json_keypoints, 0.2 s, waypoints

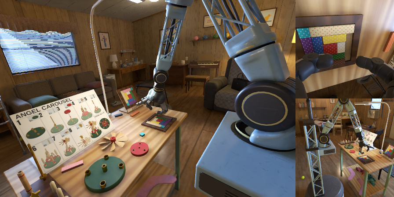R 596 -152 101, 33 -14 -93, 95 7 32, 40, tips 0 -33 158, 30 122 159, 0 30 160, -30 125 156. Base. Camera 91 484 493, 62 -71 -35, -77 -64 -7
{"arm": {"points": [556.7, -134.8, 212.9, 567.2, -154.4, 91.1, 624.2, -150.0, 110.3], "thumb": [0.0, -33.1, 157.9], "index": [30.3, 122.3, 159.2], "middle": [0.0, 30.4, 160.0], "ring": [-30.3, 125.3, 156.4]}, "base": [0.0, 0.0, 0.000]}

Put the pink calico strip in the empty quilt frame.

{"arm": {"points": [565.0, -96.9, 209.5, 583.9, -121.6, 89.7, 637.6, -101.8, 109.4], "thumb": [0.0, -32.9, 158.0], "index": [30.3, 125.2, 156.3], "middle": [0.0, 30.2, 159.8], "ring": [-30.3, 124.7, 156.7]}}
